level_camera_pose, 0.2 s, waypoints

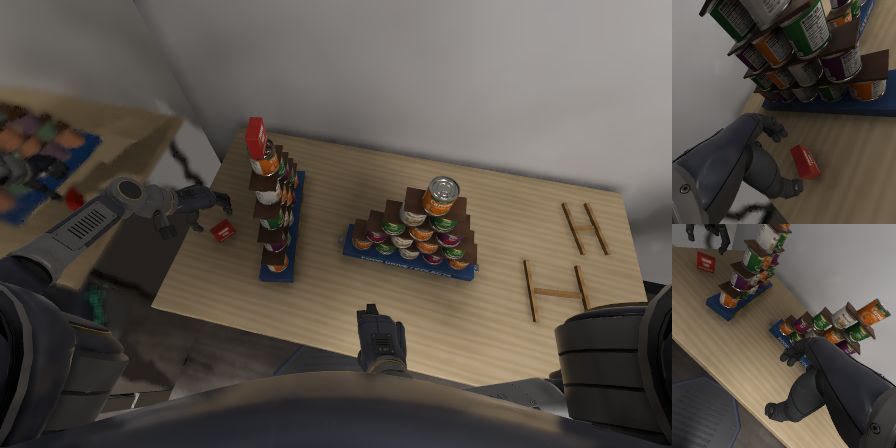R 58 610 56, 0 100 0, 0 0 100, 68, tips 15 5 125, 24 88 125, 6 88 126, -10 40 66, -21 39 59. L -328 712 376, 0 100 0, -74 0 -67, 69, tips 15 -5 124, 23 -89 125, 6 -88 125, -10 -40 66, -21 -39 59. Base. Head 0 63. Camera 812, 0 89 45, 100 0 0
R515653264500600500500500600068t500500500i500500500m500500500r500500500l500500500 L418678344500600500426500433069t500500500i500500500m500500500r500500500l500500500 B500500500 E500500

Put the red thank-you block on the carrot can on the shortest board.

R515652264500600500500500600069i500501500 L418681344500600500426500433069t500501500l500500499 B500499500 E498499
